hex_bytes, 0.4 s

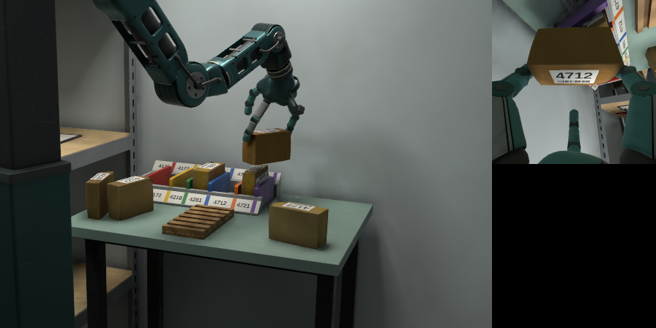R 43 253 1603, -32 84 43, -95 -27 -18, 120, tips 0 -74 153, 63 37 153, -50 29 155. Base. Camera 455, 1 22 98, 100 -2 0

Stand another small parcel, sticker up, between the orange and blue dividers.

792A148F264F8EC5084A6800800800800800800800800800800800800
